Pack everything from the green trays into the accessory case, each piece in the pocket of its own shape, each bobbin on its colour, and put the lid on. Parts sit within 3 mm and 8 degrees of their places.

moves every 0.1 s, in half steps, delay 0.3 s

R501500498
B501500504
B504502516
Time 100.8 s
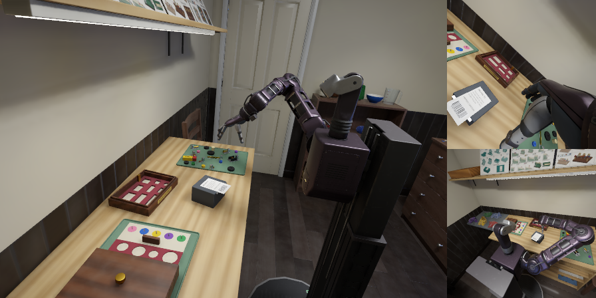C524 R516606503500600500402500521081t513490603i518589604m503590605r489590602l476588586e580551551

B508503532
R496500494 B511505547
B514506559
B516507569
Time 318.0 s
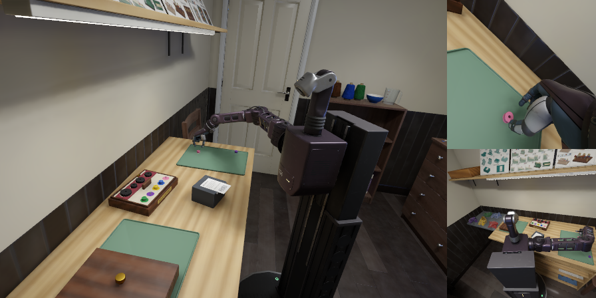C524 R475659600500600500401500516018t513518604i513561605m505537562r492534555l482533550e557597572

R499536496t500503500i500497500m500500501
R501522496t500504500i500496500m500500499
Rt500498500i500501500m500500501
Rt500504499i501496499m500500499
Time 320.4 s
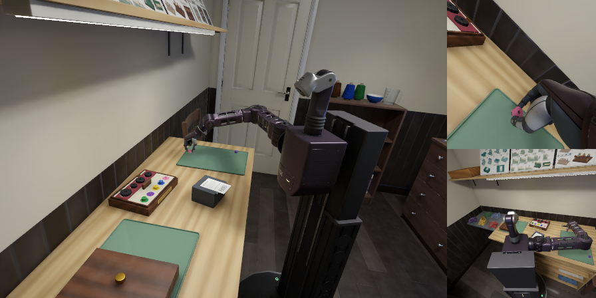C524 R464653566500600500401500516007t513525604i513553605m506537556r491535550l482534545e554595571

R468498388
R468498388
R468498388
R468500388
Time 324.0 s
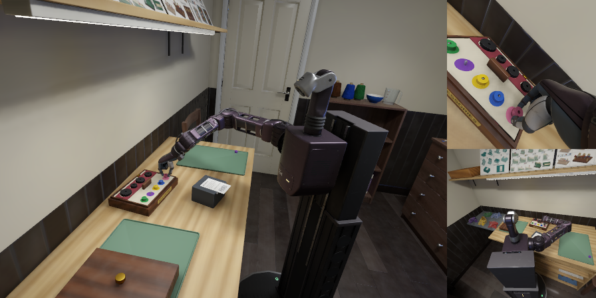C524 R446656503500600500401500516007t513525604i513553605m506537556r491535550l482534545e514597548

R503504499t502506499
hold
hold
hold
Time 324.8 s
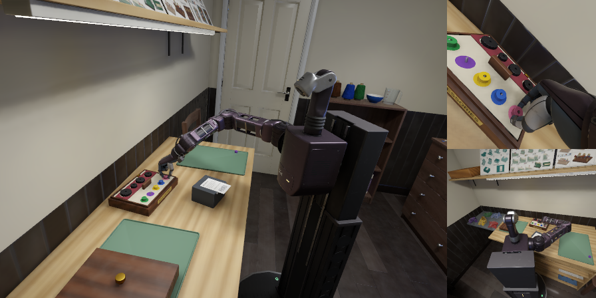C524 R446658503500600500401500516009t513524604i513554605m506537556r491535550l482534545e514598548

Ri500504500
Rm500500501r500500501
Rm500500502r500500502l500499502
Rt499499500i500501500m500500504l500499503
R506488502m500500504
R510472508m500500504r500500502l501499502
R526462528t500498500i500502500l501499502
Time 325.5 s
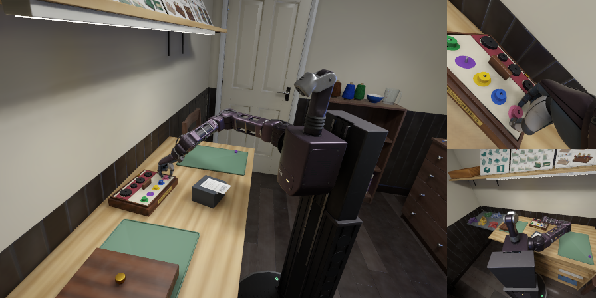C524 R446658503500600500401500516014t513521604i513558605m506536557r491535550l482534546e514598548

R549468555t500498500l501500501
R567480578t500498500r500500502l500500501
R574490588
R575496591l500500501
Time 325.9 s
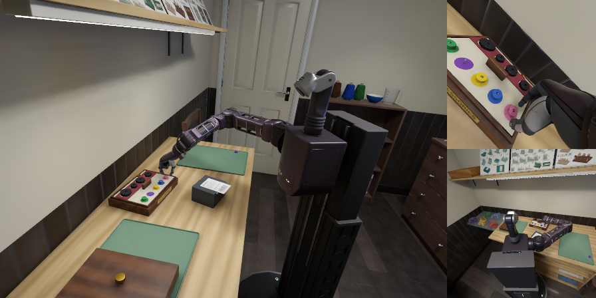C524 R447654505500600500401500516015t513520604i513559605m506536562r491535553l482533549e517596551

R574500588r500499501
R574500588
R574498588
R574498588e613502528
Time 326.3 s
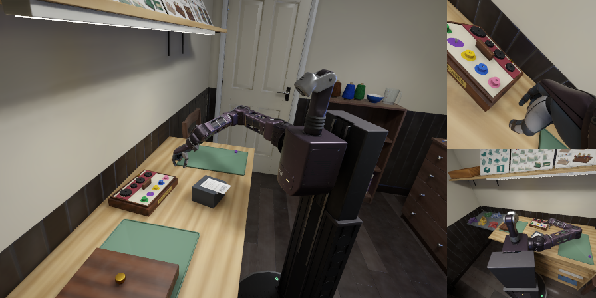C524 R461651522499600500401499516018t513518604i513561605m506536562r491535555l482533550e534596564

R575500589e616504520
R574500586e610504512
R572500586e604500504
R572498588e602502497
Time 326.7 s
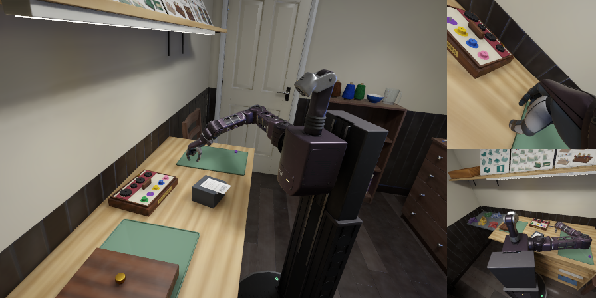C524 R476651540499600500401499516018t513518604i513561605m506536562r491534555l482533550e556596571

R572498588
R574500588
R572500588
R572500588e566492485
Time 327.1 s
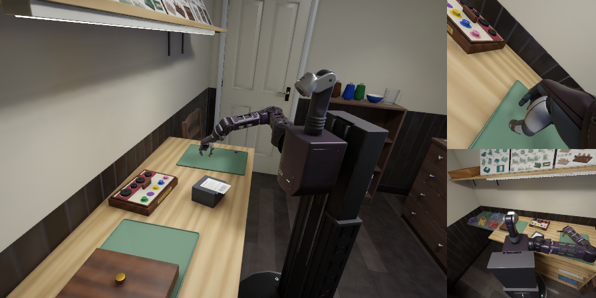C524 R490651557500600500401500516018t513518604i513561605m506536562r491534555l482533550e577596573

R572498588e561498483
R571498590e553504482
R573500590e544508483
R572500588e535520484
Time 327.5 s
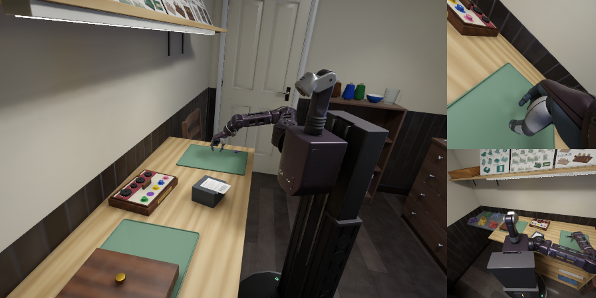C524 R505651575500600500401500516018t513518604i513561605m506536562r491534555l482533550e593594569

R572502588
R568506584
R567514582
R551522562
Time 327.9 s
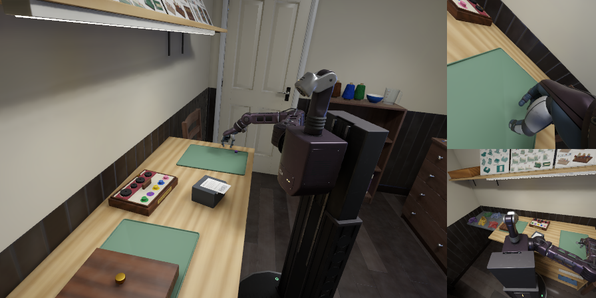C524 R519651593499600500401499516018t513518604i513561605m506536562r491534555l482533550e603596566

R528530535
R511528512
R502518501
R499508497
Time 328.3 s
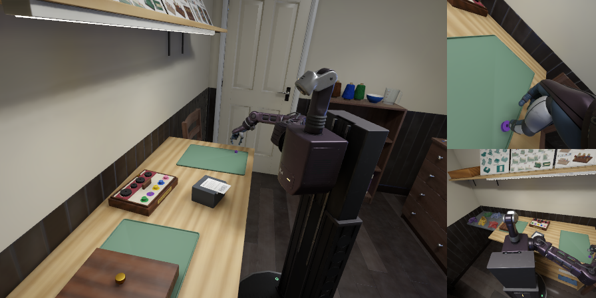C524 R533654609499600500401499516018t513518604i513561605m506536562r491534555l482533550e606601564

R497504497
hold
hold
hold
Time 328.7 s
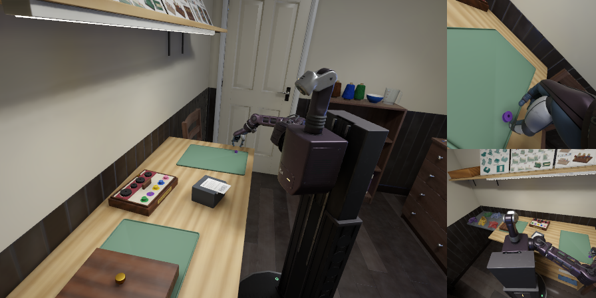C524 R534658611500600500401500516018t513518604i513561605m506536562r491534555l482533550e605604564

hold
hold
hold
R497500497
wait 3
R497516497
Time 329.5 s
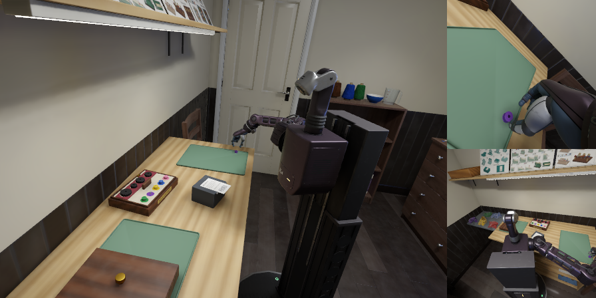C524 R534659611500600500401500516018t513518604i513561605m506536562r491534555l482533550e605604564

R497534497i500499500
R497544497t500505499i500495499m500500499r500500499l500500499
R499538497t500503500i500497500m499500500r501500500l501500500
R499524497t500504499i500496499r500500499l500500499
Rt500499500i500501500r500500501l501500500
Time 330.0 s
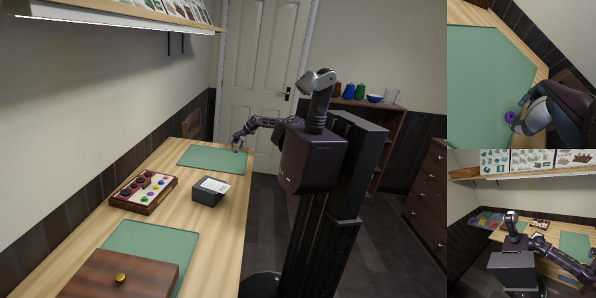C524 R533662611500600500401500516018t513518604i513561605m506536562r491534555l482533550e604606564

Rt500503499i500496499r499500500
Rt500502501i500498501r500500501l500500501
hold
Rt500502501i500497501
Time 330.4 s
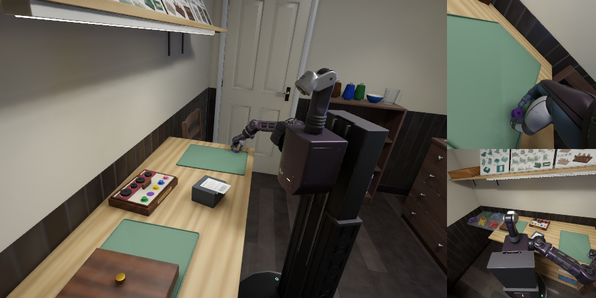C524 R533667611500600500401500516012t513522604i513557605m505536562r492534555l482533549e603608564

Rt500504500i500495500
Rt500505500i501493500
Rt500503499i500496499
Rt500507498i501492497m500500498r500500498l500500498
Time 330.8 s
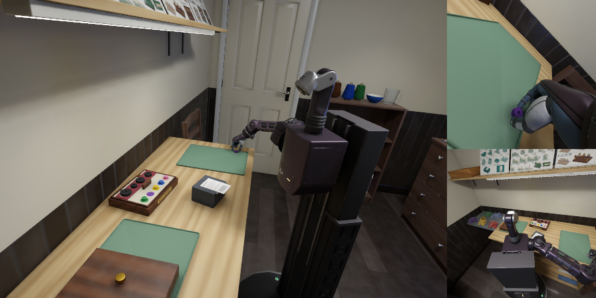C524 R533667611500600500401500516010t513523605i513555606m505536562r492534556l482533550e603608564

Ri501493497m501500497l501500498
R499494497t501509498i501492498r500500497
R499476497m500500497l501500498
R496452492
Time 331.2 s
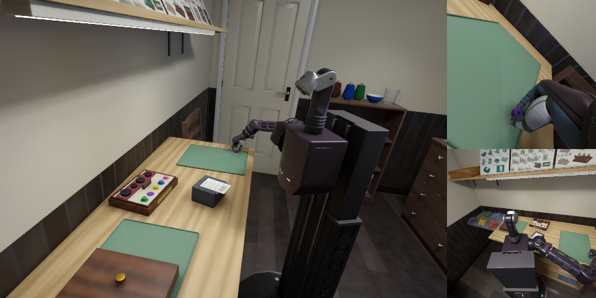C524 R533667611500600500401500516008t513524605i513553606m505536562r492534555l482533550e603608564

R484432473m500500497r500500498l500500498
R468426451
R450442428
R441464412
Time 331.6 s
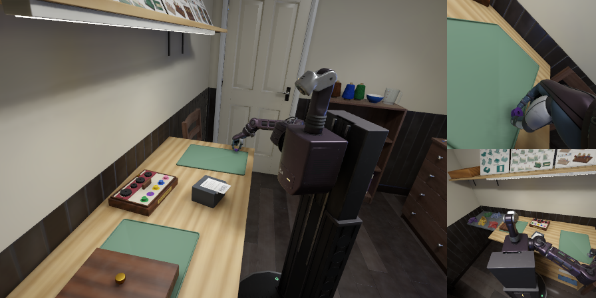C524 R533663611500600500401500516007t513525605i513553606m505537558r492534553l483533547e604606564

R433484404r500501499l500501499
R432494401
R432498401e465484516
R432500401e458496517
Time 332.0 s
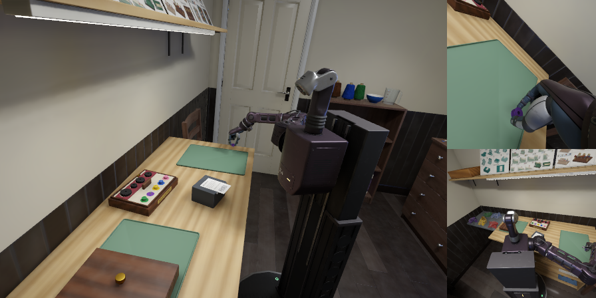C524 R525651599500600501401500516007t513525605i513553606m506537556r492534551l482533546e605596565

R432500401e451504519
R433500399e438508521
R433500399e429510522
R432500401
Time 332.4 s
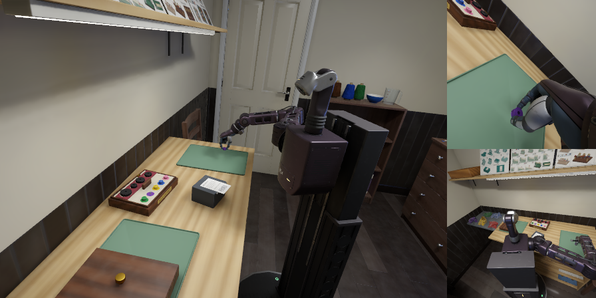C524 R512651580500600501401500516007t513525605i513553606m506537556r492534550l482534545e599592567

R432500401
R434500402
R435500400
R434500402
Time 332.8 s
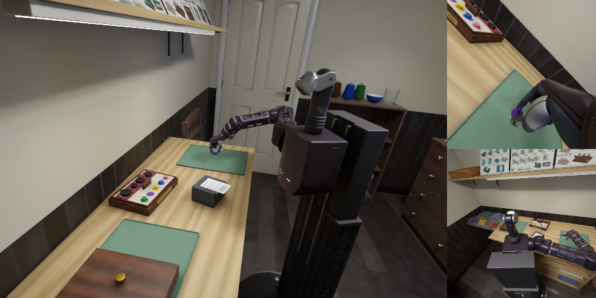C524 R499651560500600501401500516007t513525605i513553606m506537556r492534550l482534545e586594571

R434498402
R434498402
R434500402
R434500402
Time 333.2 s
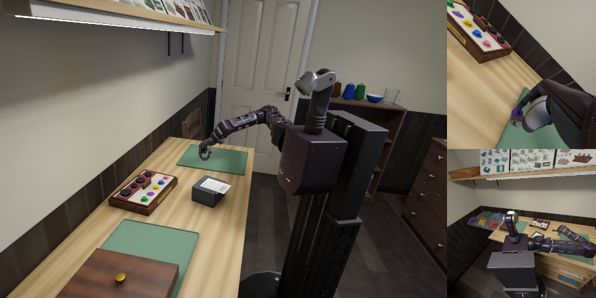C524 R486651542500600500401500516007t513525605i513553606m506537556r492534550l482534545e566595573

R434500402e384494450
R434500402e389492441
R436498402e397492436
R438500403e404496427
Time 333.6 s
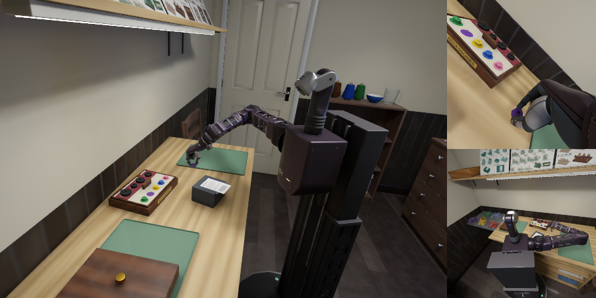C524 R472651522500600500401500516007t513525605i513553606m506537556r492534550l482534545e542595567

R437498400
R436498402
R436500402
R436500402
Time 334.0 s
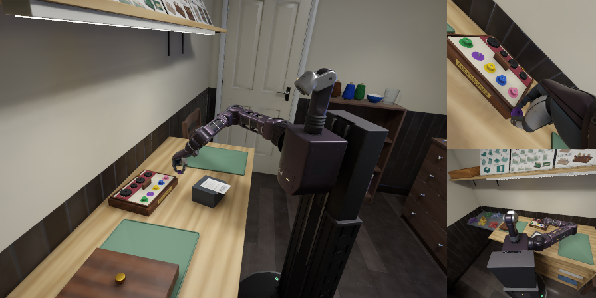C524 R459651503500600500401500516007t513525605i513553606m506537556r492534550l482534545e521594555

R439502405
R444502411
R457508433e469504430
R472510457
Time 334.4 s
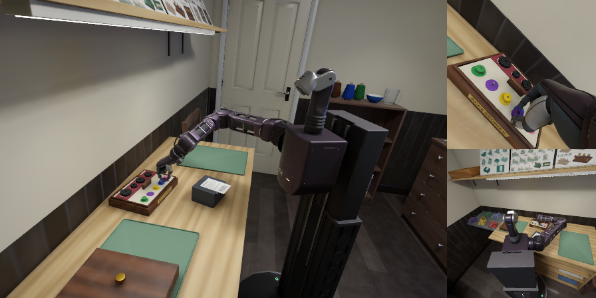C524 R446651484501600500401500516007t513525605i513553606m506537556r492534550l482534545e505594537

R487508481
R497506495
R501504498
hold
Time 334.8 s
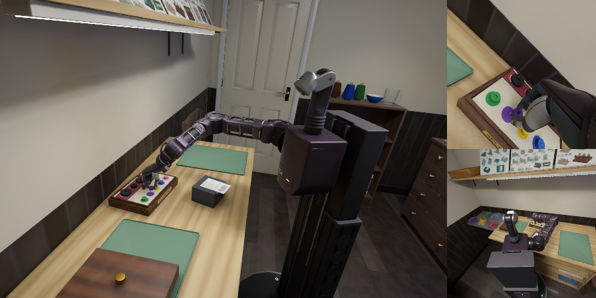C524 R436653470501600500401500516007t513525605i513553606m506537556r492534550l482534545e498595522

R503502499
hold
hold
hold
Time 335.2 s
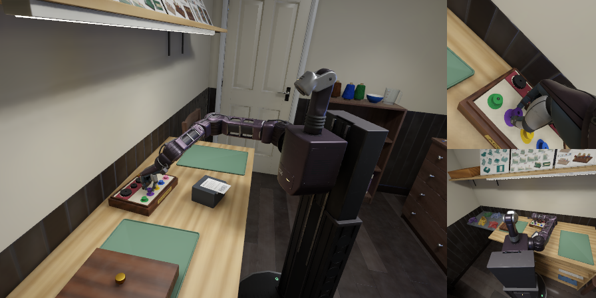C524 R436654470500600500401500516007t513525605i513553606m506537556r492534550l482534545e497596521

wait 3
R504498499
hold
R504498499
hold
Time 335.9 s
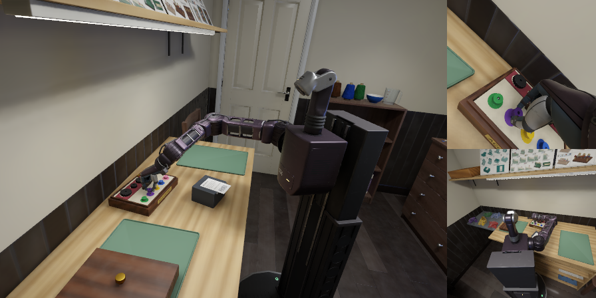C524 R436654470500600500401500516007t513525605i513553606m506537556r492534550l482534545e498596521

hold
R503500499
R503502497
R503504497
R503506497
R503506499
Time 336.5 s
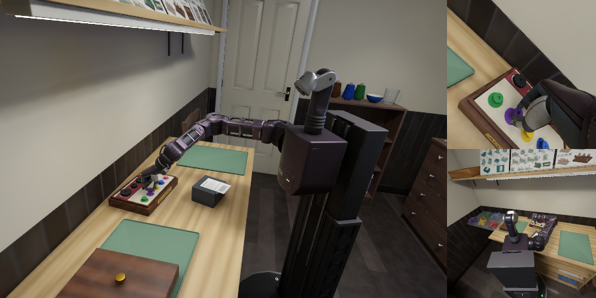C524 R436655470500600500401500516007t513525605i513553606m506537556r492534550l482534545e498596521

R503508499
R503508499
R503508499
R501504498
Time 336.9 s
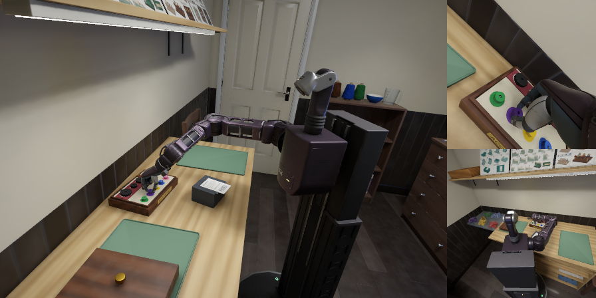C524 R436656470500600500401500516007t513525605i513553606m506537556r492534550l482534545e498597521

R501502498
hold
R502500501
hold
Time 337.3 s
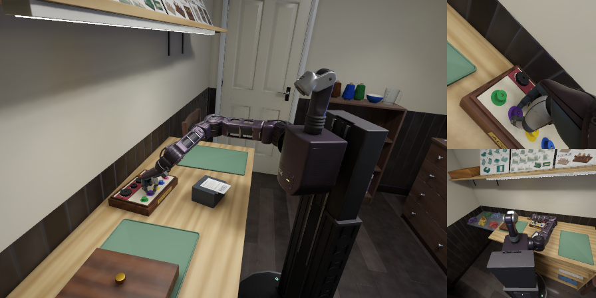C524 R436658470500600500401500516007t513525605i513553606m506537556r492534550l482534545e498598521

hold
hold
Rt500504499i500496499
Rt500499500i500499500
Rt500498500i500502500
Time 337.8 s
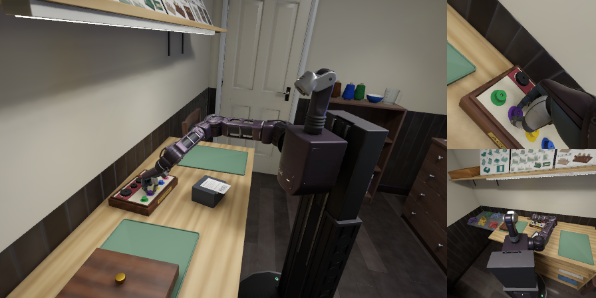C524 R436658470500600500401500516008t513524605i513553606m506537556r492534550l482534545e498598521

Rt500496500i500504500
Rt500494500i500507500m500500502r500500501l500500501
Rt500496500i500506500m500499503r500499502l500499502
Rt500499500i500503500r500499504
Ri500500499m500499503l501499502
Rm500501503l500500501
Rr500500501l500500501
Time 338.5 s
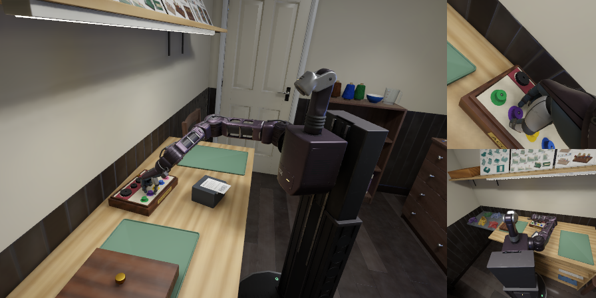C524 R436658470500600500401500516016t512519605i513559606m506536558r492534551l482533546e498598521

R503492497m500501501r500500501l500500501
R503478497m499500501l500500501
R503466499l500500501
R502460501l500500501
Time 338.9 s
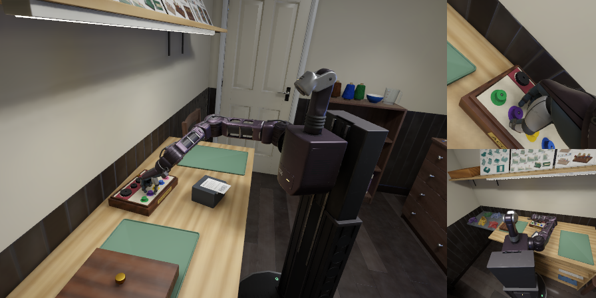C524 R436658470500600500401500516016t512519605i513559605m506536561r492533554l482533548e498598521

R503466499
hold
hold
hold
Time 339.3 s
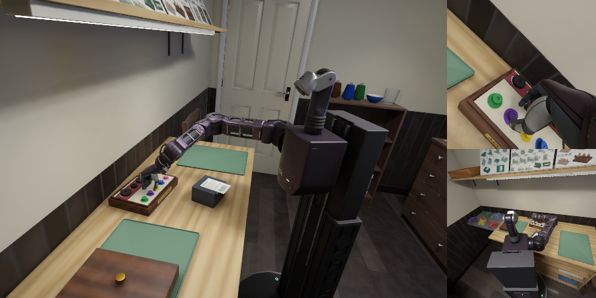C524 R436653470500600500401500516016t512520605i513559605m505536562r492533555l482533549e498596522

B500501501
B500508510
B499520526
B498534544
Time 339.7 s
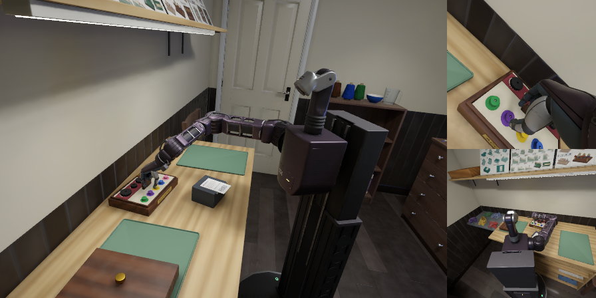C524 R436650470500600500401500516016t512520605i513559605m505536562r492533555l482533550e498595522

B496544558
B496549565
B496549564
B496544558
